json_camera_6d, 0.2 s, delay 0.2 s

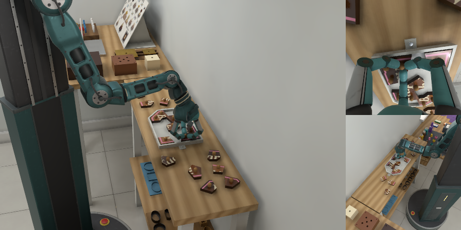R 46 85 1419, -2 84 54, -92 -23 32, 13, tips 0 -18 136, 10 6 136, -12 7 136. Base. Camera 856, 3 -84 -54
{"arm": {"position": [0.046, 0.085, 1.419], "rotation": [-0.391, 0.491, -0.778, -0.920, -0.229, 0.318], "gripper": 0.013, "thumb": [0.000, -0.018, 0.136], "index": [0.010, 0.006, 0.136], "middle": [-0.012, 0.007, 0.136]}, "base": [0.000, 0.000, 0.000]}

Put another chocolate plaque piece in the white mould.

{"arm": {"position": [0.063, 0.076, 1.384], "rotation": [-0.443, 0.477, -0.759, -0.896, -0.256, 0.362], "gripper": 0.028, "thumb": [0.000, -0.022, 0.137], "index": [0.019, 0.011, 0.137], "middle": [-0.019, 0.011, 0.137]}, "base": [0.000, 0.000, 0.000]}
